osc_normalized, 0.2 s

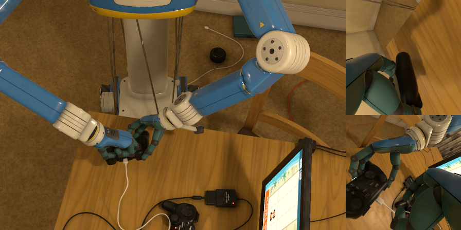R 498 -60 171, 18 1 -98, -17 99 -2, 8, tips 18 31 106, 18 64 108, 6 44 74. L 432 -13 93, 61 -48 -63, 77 54 34, 63, tips 15 -10 125, 22 -83 125, 5 -93 125. Camera 1138 50 1492, -51 2 -86, 1 100 2

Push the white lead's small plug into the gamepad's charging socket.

[0.011, -0.188, 0.148, 0.000, 0.000, 0.000, 0.83, 0.000, 0.000, 0.000, 0.000, 0.000, 0.000, 0.000, 0.000, 0.000, -0.043, 0.021, -0.042, -0.044, 0.083, 0.113, -0.02, 0.000, 0.000, 0.000, 0.000, 0.000, 0.000, 0.000, 0.000, 0.000]
